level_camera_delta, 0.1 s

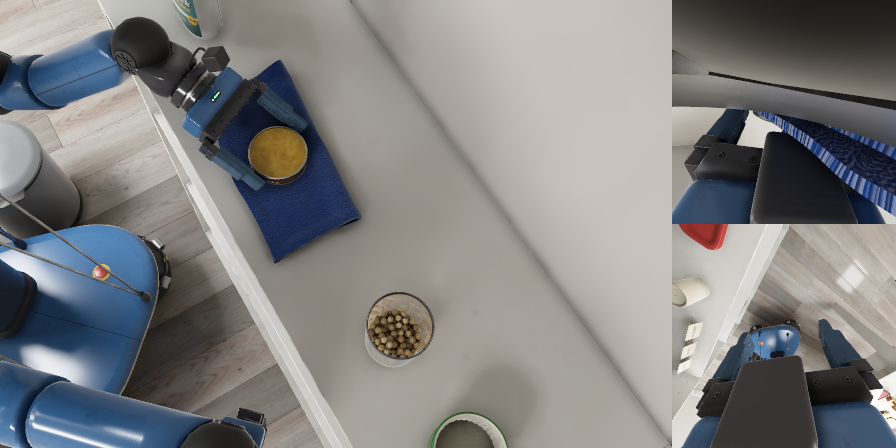R -95 894 12, 0 100 0, -25 0 -97, 94. L -61 823 417, 79 37 -49, 53 0 85, 94. Camera 2003, 2 93 35, 100 -3 0

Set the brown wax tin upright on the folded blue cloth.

R500500500 L500490500
